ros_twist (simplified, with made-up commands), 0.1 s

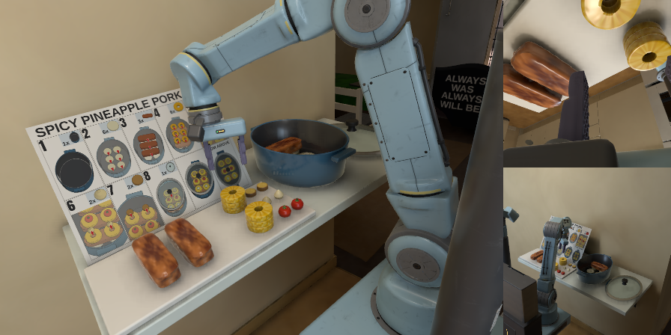R 422 202 141, -16 8 -98, -47 -88 0, 58. Camera -124 479 432, 73 -50 -46, -61 -79 -11

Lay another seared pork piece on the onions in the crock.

twist: {linear: {x: -0.092, y: 0.194, z: -0.012}, angular: {x: -0.01, y: -0.01, z: 0.70}}
gripper: {position: 0.058}
